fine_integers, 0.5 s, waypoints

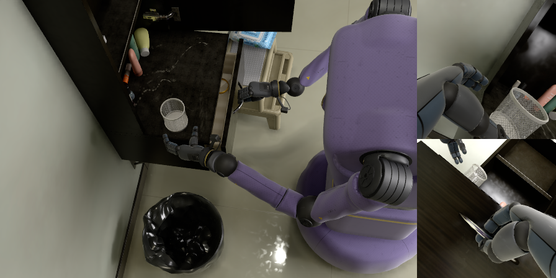R 542 -181 125, 74 14 -65, 64 13 76, 0, tips 18 40 103, 26 45 105, 7 45 105. L 704 66 295, 45 -83 -34, -88 -48 0, 83, tips 17 11 104, 26 -92 107, 7 -92 107. Camera 385 717 1755, 14 -40 -91, -98 -17 -8
54237,-18075,12549,15524,18989,8664,0,1763,3974,10289,2632,4533,10524,718,4529,10523,70420,6581,29479,18690,-11135,13166,8260,1681,1081,10424,2632,-9182,10655,718,-9182,10654

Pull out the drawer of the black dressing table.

38670,-18130,12837,15423,19026,8684,41,2183,6624,8569,2632,2342,9072,718,3435,9876,70454,6617,29479,18692,-11136,13174,8260,1681,1080,10424,2632,-9182,10655,718,-9182,10655
